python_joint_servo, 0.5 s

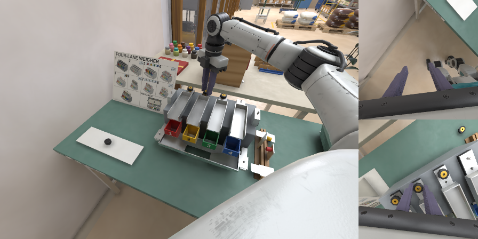R joints 87 48 -78 63 84 -98 103, 565 -399 988, 0 0 -100, -100 -3 0, 28. L joints 129 78 -103 125 111 -105 49, 320 335 1092, 0 0 -100, 1 -100 0, 61. Torso joints 390. Base. Head -27 46. Camera 141 -37 1359, 61 -32 -72, -46 -89 0
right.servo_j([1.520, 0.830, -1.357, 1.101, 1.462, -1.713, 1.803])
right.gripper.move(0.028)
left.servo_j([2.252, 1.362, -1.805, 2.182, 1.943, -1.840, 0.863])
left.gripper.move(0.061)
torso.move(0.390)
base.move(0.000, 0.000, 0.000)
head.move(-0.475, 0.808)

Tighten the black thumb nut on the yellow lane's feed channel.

right.servo_j([1.505, 0.827, -1.330, 1.103, 1.446, -1.723, 2.197])
right.gripper.move(0.023)
left.servo_j([2.251, 1.363, -1.806, 2.183, 1.942, -1.839, 0.862])
